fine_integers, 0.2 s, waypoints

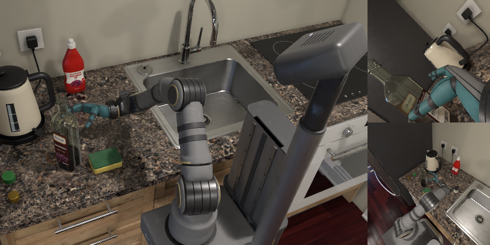R 265 -409 149, 83 56 4, 56 -82 -7, 81, tips 13 -11 103, 18 89 104, 4 90 105. Camera 478 542 1056, -39 -62 -68, -89 45 10
26513,-40870,14909,-18329,-4972,-18732,8060,1308,-1052,10326,1818,8940,10409,368,8957,10540

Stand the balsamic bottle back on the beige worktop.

23360,-43022,18148,-18605,-5491,-18810,8060,1320,-1057,10343,1811,8964,10445,372,8978,10536
